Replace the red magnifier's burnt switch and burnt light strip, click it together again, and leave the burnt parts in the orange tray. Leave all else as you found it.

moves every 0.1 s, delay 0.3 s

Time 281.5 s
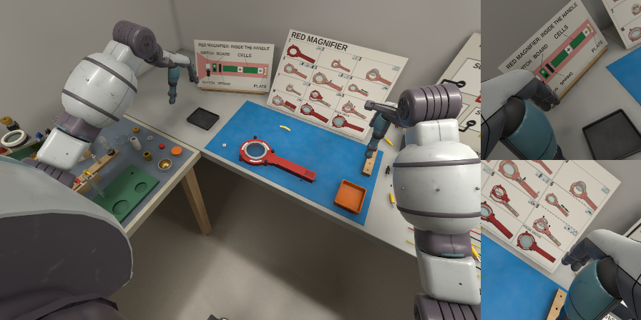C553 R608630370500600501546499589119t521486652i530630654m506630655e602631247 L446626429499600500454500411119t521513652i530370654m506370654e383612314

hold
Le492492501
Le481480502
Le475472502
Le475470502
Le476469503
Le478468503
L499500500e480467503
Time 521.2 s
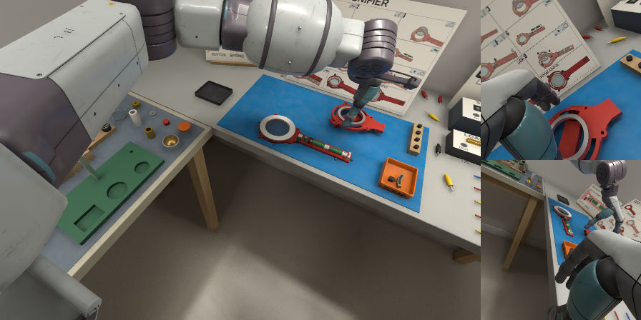C553 R631606277484598510439482577038t521529653i530587655m506587654e650535145 L587610381500600500442500419119t521514651i530371653m505369654e456540361

hold
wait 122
L501505501501499500500
L502510502501499499500
L502514502
L500514502
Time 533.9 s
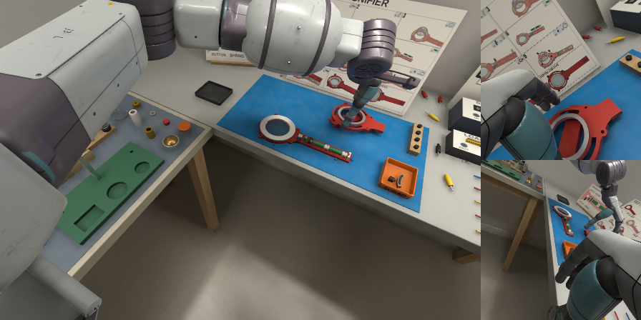C553 R631606277484598510439482577038t521529653i530587655m506587654e650535145 L587611381500600500441500419119t521514651i530371653m505369654e457540361

L500511501
L500507501e501500500
L500504500
L500502500
L500501500
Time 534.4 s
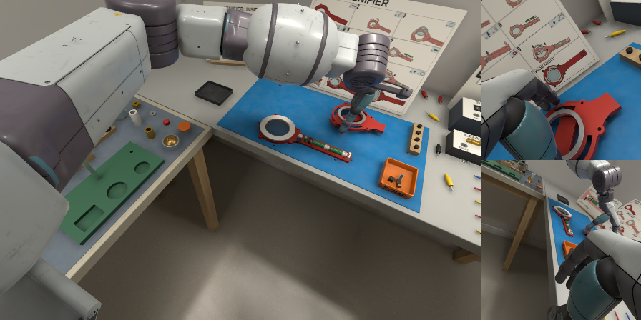C553 R631606277484598510439482577038t521529653i530587655m506587654e650535145 L588617382501600500441501419119t521514651i530371653m505369654e457543361

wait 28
Lt500498501i500501501m501501500
Lt500490502i500509502m501505501
Lt500486501i500512501m500508500
Lt500485501i500513500m500510500
Lt500500501i500499500m500511500
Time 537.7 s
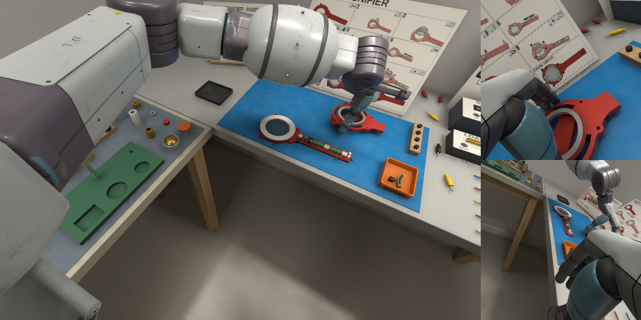C553 R631606277484598510439482577038t521529653i530587655m506587654e650535145 L587618382501600500442501419119t521514652i530370653m505369654e457543361

Lt500495501i500504501m500501500
Lt500489502i500506502
Lt500483501i500508501
Lt500486502m500502501
Li500509502m500504501
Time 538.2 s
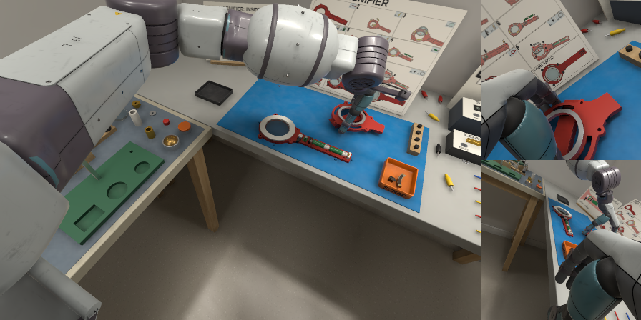C553 R631606277484598510439482577038t521529653i530587655m506587654e650535145 L587618382501600500442501419112t522510653i530376654m506378654e457543361

Lt500489502
hold
hold
hold
hold
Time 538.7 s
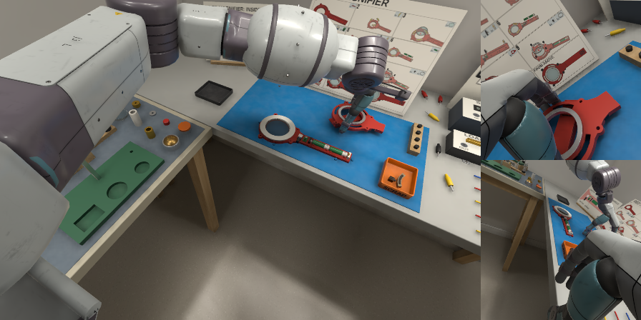C553 R631606277484598510439482577038t521529653i530587655m506587654e650535145 L587618382501600500442501419110t521506653i530376654m506376655e457543361

L500499500
L500496500
L500493500
L500491500
L497490499500499500500
L494489499
L484490498
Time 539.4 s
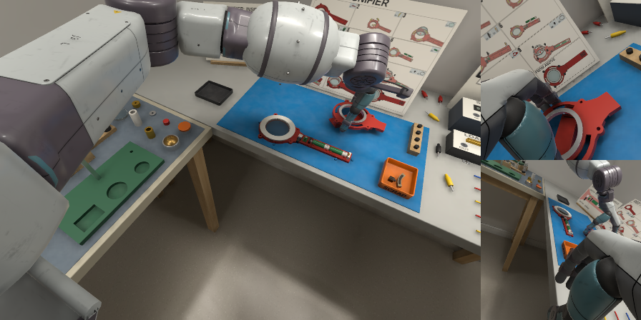C553 R631606277484598510439482577038t521529653i530587655m506587654e650535145 L588616382501600500441501419110t521507653i530376654m506376655e457543361

L472494495e472493502
L461498494
L453499492
L449500492e450498497
L449501492e450497495
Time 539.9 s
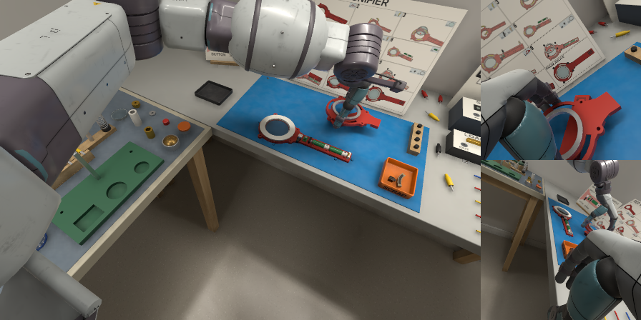C553 R631606277483598510439482577038t521529653i530587655m506587654e650535145 L578611380501600501442501418110t521507653i530376654m506376655e450540361

L449501492t501488502i498509502e449498492
L449501492e449498490
L451500492e451498488
L454502492e454500487
L461502494499499500500e462500487
